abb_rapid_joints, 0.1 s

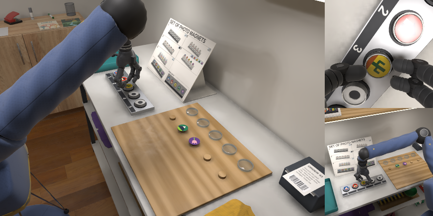R joints 125 2 -107 97 -70 32 152, 671 193 45, 0 1 -100, 84 55 1, 37, tips 0 -30 159, 15 29 160, -15 29 160. Torso joints 372. Base. Camera 338 -868 672, 36 74 -57, 90 -44 0
MoveAbsJ [125.0,2.3,-107.1,96.5,-69.8,32.4,151.7], vmax, fine, tool0;
g_MoveTo 36.6;
Set_thumb [0.0,-30.2,158.7];
Set_index [15.2,28.8,160.3];
Set_middle [-15.2,28.9,160.5];
Set_torso [372.2];
Set_base [0.0,0.0,0.0];

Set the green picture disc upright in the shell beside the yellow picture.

MoveAbsJ [127.1,4.4,-108.1,97.4,-69.5,34.3,147.8], vmax, fine, tool0;
g_MoveTo 36.8;
Set_thumb [0.0,-30.1,158.7];
Set_index [15.2,28.7,160.2];
Set_middle [-15.2,28.8,160.4];
